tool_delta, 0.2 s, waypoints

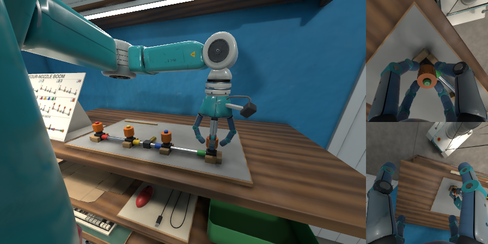R 264 -125 124, 0 100 0, -68 0 73, 126, tips 0 -73 123, 72 0 123, 0 72 123, -72 0 123. L 82 160 304, -1 100 1, -27 1 -96, 38, tips 0 26 123, 26 0 123, 0 -26 123, -26 0 123. Base. Head 47 19. Camera 235, 0 33 95, 100 0 0

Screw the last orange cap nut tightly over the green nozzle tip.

R500500500 L500500500500501444501t500499500i500500500m500499500r500500500 B500500500
